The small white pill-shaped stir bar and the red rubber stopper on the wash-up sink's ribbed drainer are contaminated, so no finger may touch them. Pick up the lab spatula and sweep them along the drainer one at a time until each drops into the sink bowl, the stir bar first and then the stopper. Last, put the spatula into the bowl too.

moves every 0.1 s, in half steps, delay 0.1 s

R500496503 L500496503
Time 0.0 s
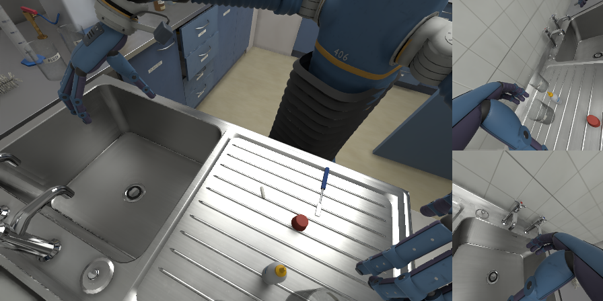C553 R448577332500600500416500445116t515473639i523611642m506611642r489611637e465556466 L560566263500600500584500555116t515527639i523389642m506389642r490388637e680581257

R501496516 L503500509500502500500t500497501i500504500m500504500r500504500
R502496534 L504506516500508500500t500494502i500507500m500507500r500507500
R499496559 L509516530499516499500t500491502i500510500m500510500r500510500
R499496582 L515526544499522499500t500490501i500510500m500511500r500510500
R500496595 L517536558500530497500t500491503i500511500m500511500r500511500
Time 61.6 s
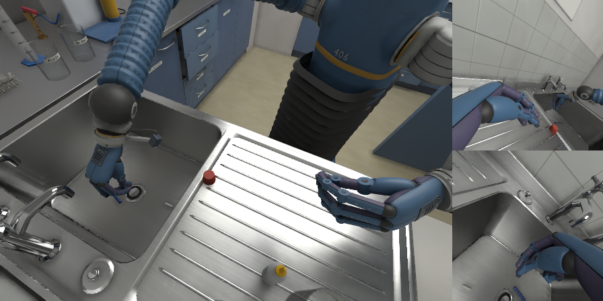C553 R439631312505599509448510415000t515537643i524547642m507547642r491533564e474539443 L549579291427542554560501580000t515464644i523454642m506455642r490449637e724566272

R447550529500508500500t500487501i500511500m500512500r500499506
R436564534499508501500i499510501r500499505e490554498
R430572537499508501500i499505500e492558494
R426574538499510501500e493564493
R423578541500510500500e496572493
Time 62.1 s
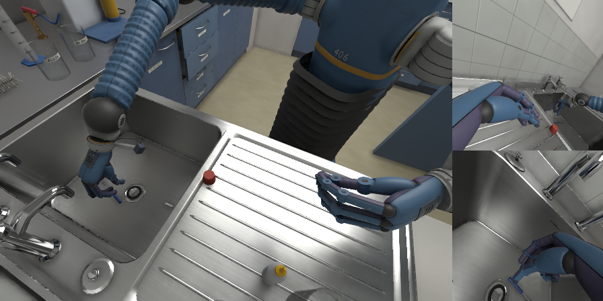C553 R423647319506600508442510419019t515525644i524559642m507559642r491531571e471549445 L549579291427542554560501580000t515464644i523454642m506455642r490449637e724566272

R424576540500508500500t500499500e499576493
R430576537499508501500e500576489
R444574532499508501500e503572483
R459570523499506501500
R477562514
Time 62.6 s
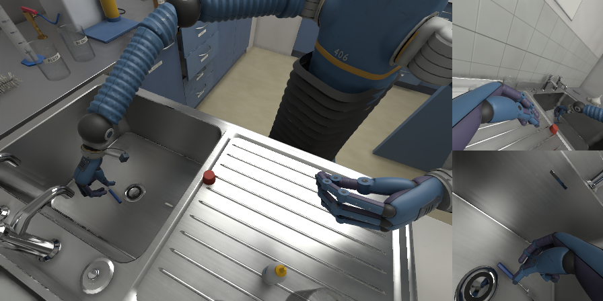C553 R406666327507599507436510423020t515524644i524559642m507559642r491531571e470566445 L549579291427542554560500580000t515464644i523454642m506455642r490449637e724566272

R490556507
R499538501
R501522501
hold
hold
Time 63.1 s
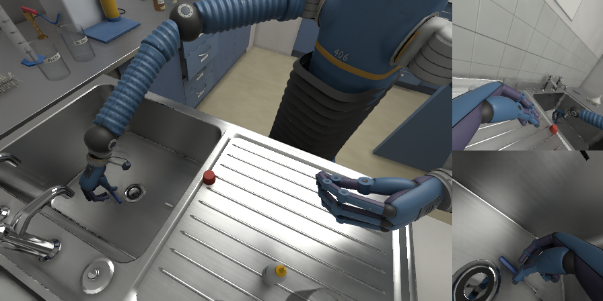C553 R403679329506600507436510424020t515524644i524559642m507559642r491531571e471577442 L549579291427542554560500580000t515464644i523454642m506455642r490449637e724566272

R500496503
hold
R501500501
R501510501
R501520501e510524479
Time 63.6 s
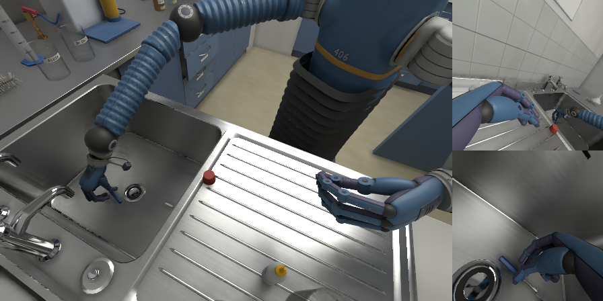C553 R403680329506600507436509424020t515524644i524559642m507559642r491531571e472578442 L549579291427542554560500580000t515464644i523454642m506455642r490449637e724566272

R500524503
R501516501
R503508503
R503502503i500501501
hold
